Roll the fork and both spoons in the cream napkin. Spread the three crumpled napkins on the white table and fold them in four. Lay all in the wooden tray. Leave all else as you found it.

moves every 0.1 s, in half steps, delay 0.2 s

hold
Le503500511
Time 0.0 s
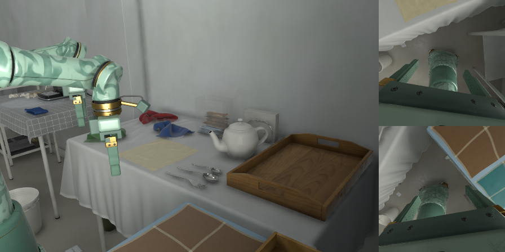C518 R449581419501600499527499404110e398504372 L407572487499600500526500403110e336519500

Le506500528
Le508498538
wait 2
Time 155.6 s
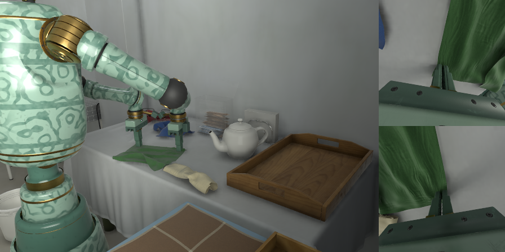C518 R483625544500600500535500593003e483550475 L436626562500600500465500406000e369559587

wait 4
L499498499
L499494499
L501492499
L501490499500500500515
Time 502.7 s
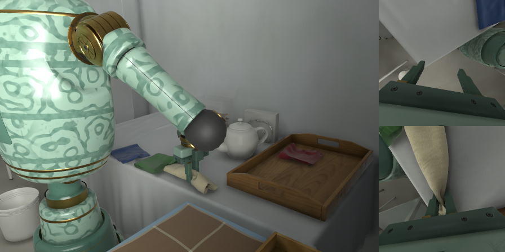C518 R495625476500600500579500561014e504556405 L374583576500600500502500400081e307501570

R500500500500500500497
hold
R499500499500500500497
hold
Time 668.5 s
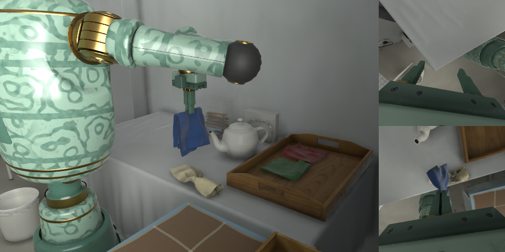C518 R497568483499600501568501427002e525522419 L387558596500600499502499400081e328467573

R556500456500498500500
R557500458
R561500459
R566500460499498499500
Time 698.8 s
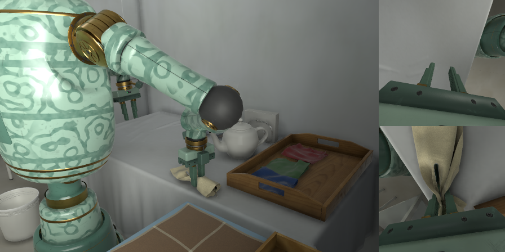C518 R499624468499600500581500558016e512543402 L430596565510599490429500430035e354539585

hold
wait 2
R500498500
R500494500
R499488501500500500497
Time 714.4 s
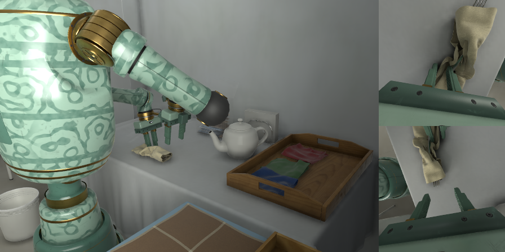C518 R480604517487598512568500573060e510554443 L453625547513598488431500428020e377558571

L500500500500500500497
hold
hold
hold
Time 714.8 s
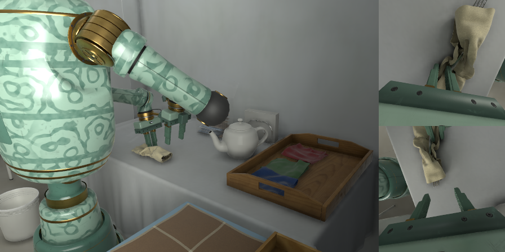C518 R480604517487598512568500573060e510554443 L453625547513598488431500427017e377558571

L500500500500500500497
hold
hold
hold
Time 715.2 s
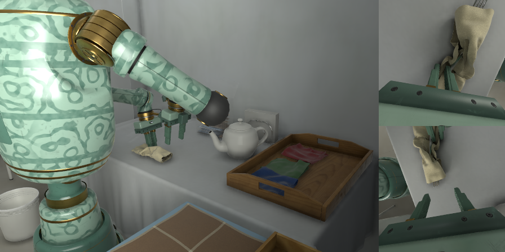C518 R480604517487598512568500573060e510554443 L453625547513598487431500427014e377558571

L499500499500500500497
hold
hold
hold
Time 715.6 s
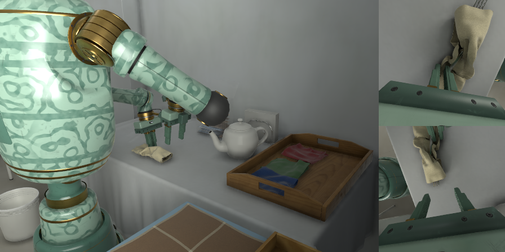C518 R480604517487598512568500573060e510554443 L453625547513598487431500427011e377558571

L500500500500500500497
hold
L500500500500500500503
hold
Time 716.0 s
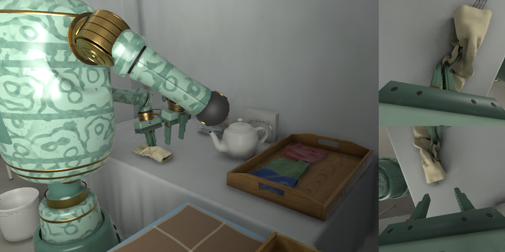C518 R480604517487598512568500573060e510554443 L453625547512598487431499427006e377558571

hold
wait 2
L500500500501500499497
hold
hold
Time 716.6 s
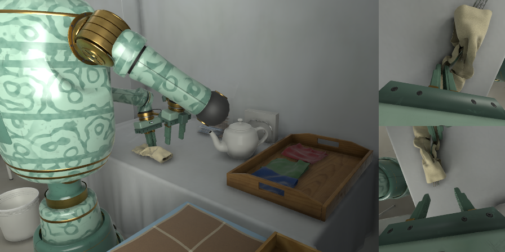C518 R480604517487598512568500573060e510554443 L453625547512598487431499427007e377558571

hold
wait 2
L500496500
L500492500
L503486503
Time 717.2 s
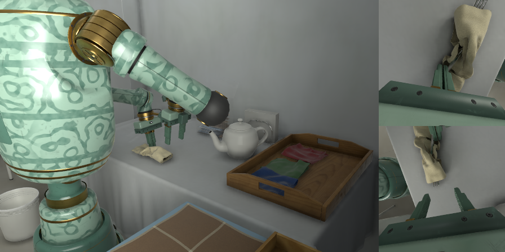C518 R480604517487598512568500573060e510554443 L453625547513598488431500427002e377558571

L504482504
L503478506
L503476506
L503474506
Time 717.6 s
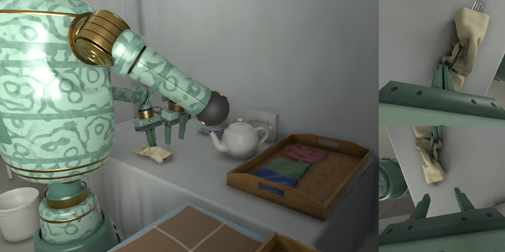C518 R480604517487598512568500573060e510554443 L454622547513598488431500428002e377557572

L504474504
L504476507
L506478508
L504476510
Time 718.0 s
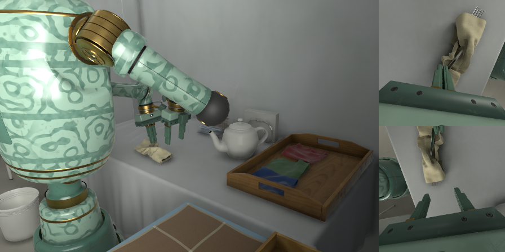C518 R480604517487598512568500573060e510554443 L454617548513598488431500427002e378555574

L504474510
L506472514
L507472513
L506474514
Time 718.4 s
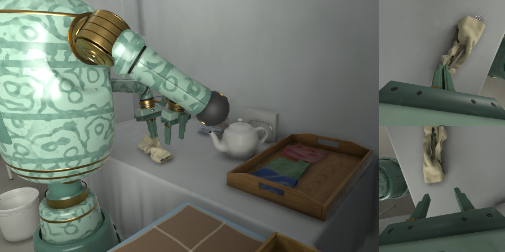C518 R480604517487598512568500573060e510554443 L455612551513598488431500427002e378552576

L506474514
L505476513
L505478513
L504480510
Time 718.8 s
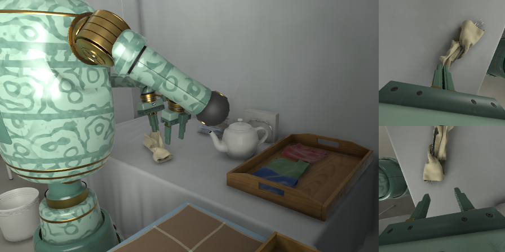C518 R480604517487598512568500573060e510554443 L457607554513598488431500427002e380549578

L503484508
L503488506
L502492504
hold
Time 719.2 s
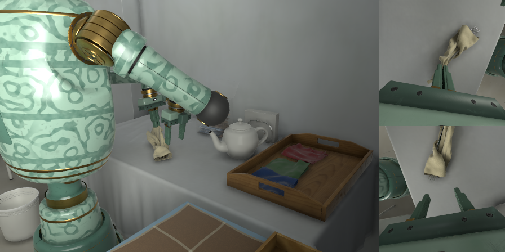C518 R480604517487598512568500573060e510554443 L458603556513598488431500428002e380547579

hold
hold
hold
hold
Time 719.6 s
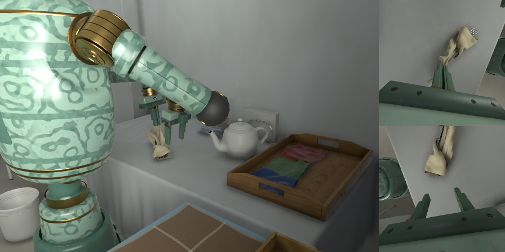C518 R480604517487598512568500573060e510554443 L458602557513598488431500427002e381546579

L499500499
L497504497
L496510496
L494514494
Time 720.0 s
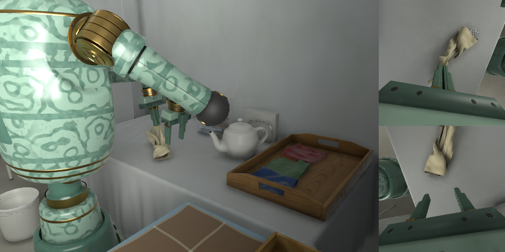C518 R480604517487598512568500573060e510554443 L458602557513598488431500427002e380546579

L491516495
L490518493
L489522492
L490524490e491520489
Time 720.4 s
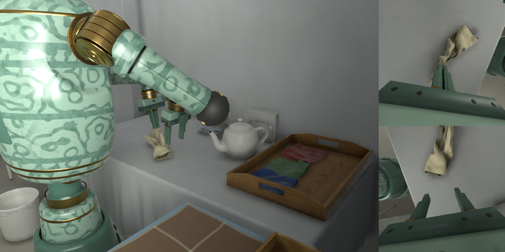C518 R480604517487598512568500573060e510554443 L457605556513598488431500427002e379548579

L490526490
L490526490
L489526492
L490524493
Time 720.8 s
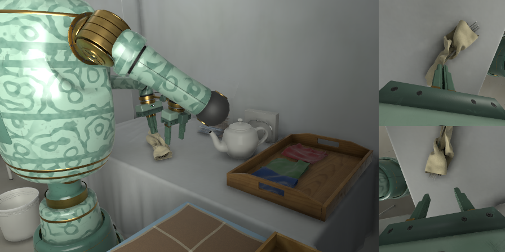C518 R480604517487598512568500573060e510554443 L455610554513598488431500428002e377551577

L490522493
L491518495
L491518495
L493518496
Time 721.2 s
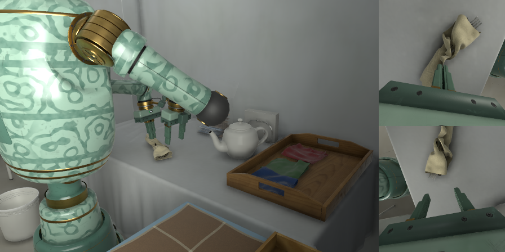C518 R480604517487598512568500573060e510554443 L453615552513598488431500427002e375554575

L493516496
L493514496
L494510497
L497506497
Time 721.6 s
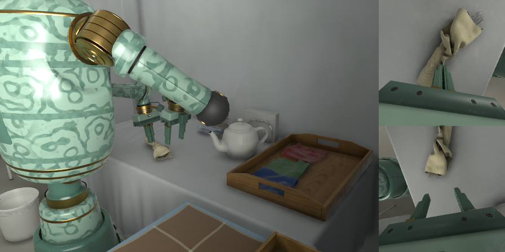C518 R480604517487598512568500573060e510554443 L451619551513598488431500427002e374556574

L499504499
hold
hold
hold
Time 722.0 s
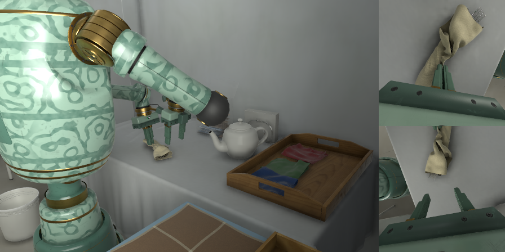C518 R480604517487598512568500573060e510554443 L451621551513598488431500427002e374556574

L500498500500500500509
hold
hold
hold
L499500499500500500509
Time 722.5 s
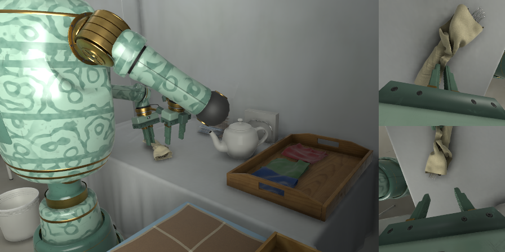C518 R480604517487598512568500573060e510554443 L451621551513598488431500427011e374556574

hold
hold
hold
hold
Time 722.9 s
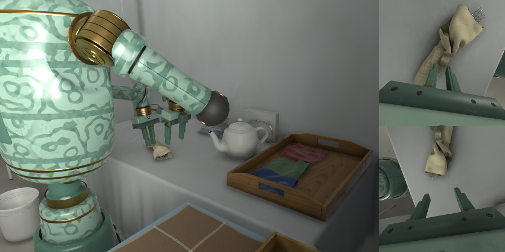C518 R480604517487598512568500573060e510554443 L451621551513598488431500427020e374556574

hold
L499490501500500500503
L499480501500500500507
L499468504
L497460506500500500503
L496460507
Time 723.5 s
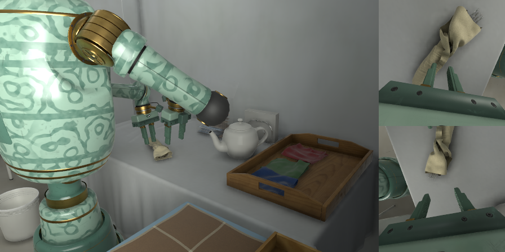C518 R480604517487598512568500573060e510554443 L450618551513598488431500427027e373556574

L492466506499500501518
L483472512
L474478519500500500517
L462484525
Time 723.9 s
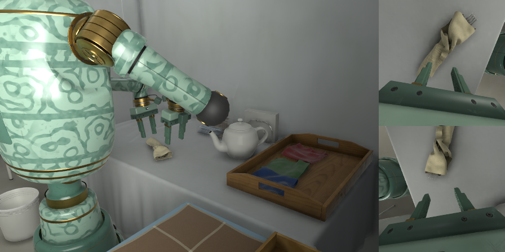C518 R480604517487598512568500573060e510554443 L449611553513598488431500427048e372552577

L451486531500500500518
L446486534
L447488532500500500517
L460492525
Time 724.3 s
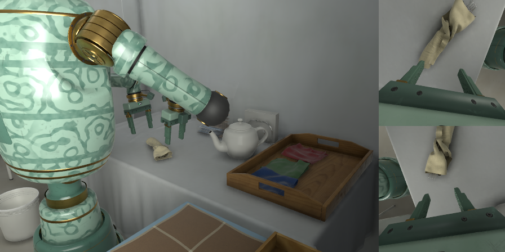C518 R480604517487598512568500573060e510554443 L440607559513598488431500427083e364548581

L473496516
L486498509
L494498503
hold
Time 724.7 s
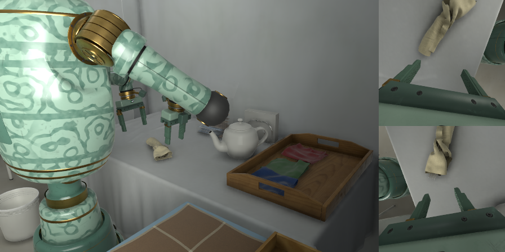C518 R480604517487598512568500573060e510554443 L433606564513598488431500427100e355545582

hold
L506502500501506501493
L513504504503512503486
L521506509506518503500
L530508512507524504494
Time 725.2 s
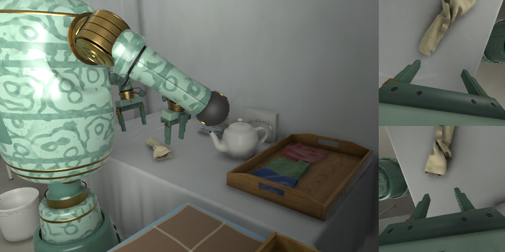C518 R480604517487598512568500573060e510554443 L433606564513598488430500428095e355545582

L536512515509528505500
L540514516509532505493
L537516516509532505500
L534516513507528504493
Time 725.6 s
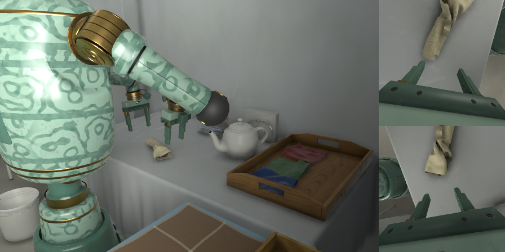C518 R480604517487598512568500573060e510554443 L439608567508599491419501441080e363546582

L524518509506520503500
L517518505504514501500
L509522503
L503526500
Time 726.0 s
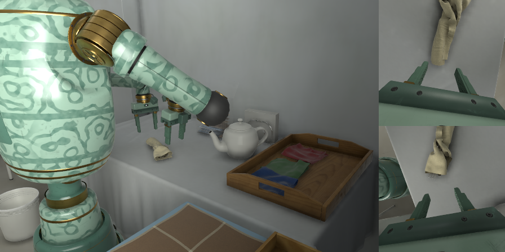C518 R480604517487598512568500573060e510554443 L446612569502600494409500459066e373548580

L500532500
L499534499
L499534499
L500530497500500500500
